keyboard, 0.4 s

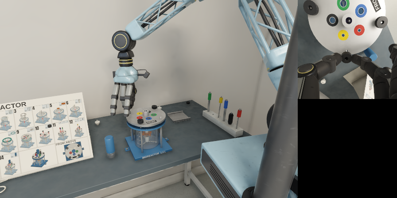R -104 325 768, 0 100 -7, -29 -7 -96, 19, tips 0 -24 175, 30 98 176, 0 18 177, -30 98 175. Base. Camera 535, -1 37 93, 100 4 0

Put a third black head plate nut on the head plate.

> f2 x14
